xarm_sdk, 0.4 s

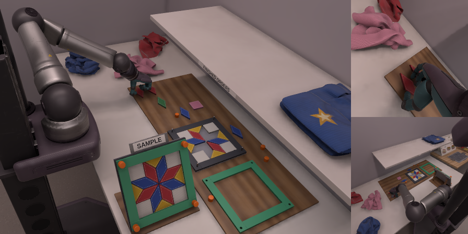R 428 287 11, 0 0 -100, 94 34 0, 24, tips 16 20 107, 17 74 108, 6 44 75, -10 40 66, -21 39 60. Base. Camera -6 -810 851, 38 67 -64, 89 -45 7
arm.set_servo_cartesian([427.9, 287.2, 10.6, -179.9, 0.2, 110.0])
arm.set_gripper_position(211)
arm.move_thumb(16.3, 19.8, 106.7)
arm.move_index(16.6, 73.6, 107.8)
arm.move_middle(6.4, 43.5, 74.6)
arm.move_ring(-9.7, 40.4, 66.0)
arm.move_little(-21.5, 39.2, 59.7)
base.move(0.0, 0.0, 0.0)

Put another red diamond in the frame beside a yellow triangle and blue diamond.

arm.set_servo_cartesian([428.0, 287.4, 9.7, -179.9, 0.2, 110.0])
arm.set_gripper_position(146)
arm.move_thumb(17.3, 24.8, 106.7)
arm.move_index(17.6, 68.6, 107.8)
arm.move_middle(6.4, 43.5, 74.7)
arm.move_ring(-9.7, 40.4, 66.1)
arm.move_little(-21.3, 39.3, 59.8)
base.move(-0.1, 0.1, 0.0)
